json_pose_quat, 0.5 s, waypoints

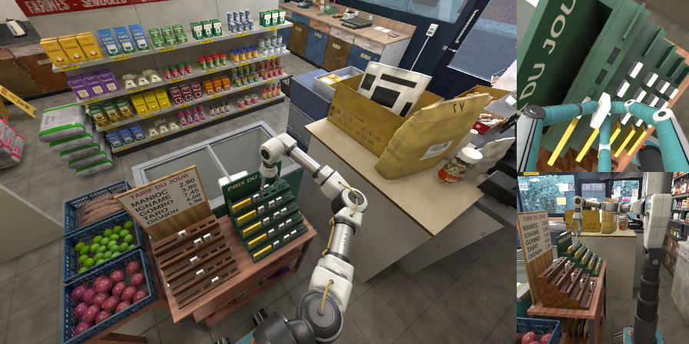R 579 -412 305, 8 1 -100, -100 0 -8, 9, tips 0 -12 200, 8 7 201, -7 7 200. Base. Camera 44 -51 1188, 56 -33 -76, -51 -86 0
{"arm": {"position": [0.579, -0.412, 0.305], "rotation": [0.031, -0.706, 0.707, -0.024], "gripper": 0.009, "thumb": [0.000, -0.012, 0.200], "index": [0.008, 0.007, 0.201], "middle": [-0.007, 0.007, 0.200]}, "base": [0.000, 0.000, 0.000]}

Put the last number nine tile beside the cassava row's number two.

{"arm": {"position": [0.602, -0.435, 0.247], "rotation": [0.030, -0.706, 0.707, -0.027], "gripper": 0.000, "thumb": [0.000, 0.005, 0.194], "index": [-0.001, -0.005, 0.196], "middle": [0.004, -0.006, 0.195]}}
